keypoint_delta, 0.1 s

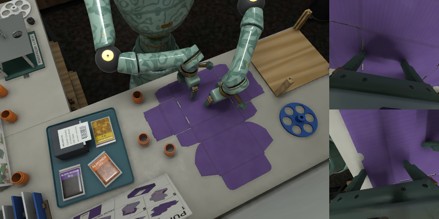R 105 887 499, 2 100 -3, 43 -3 -90, 105. L 239 891 436, -6 99 14, -91 0 -42, 101. Camera 907, 1 92 40, 100 -1 0

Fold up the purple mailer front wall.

R499500500505501494499499502 L499511501496500504505497506
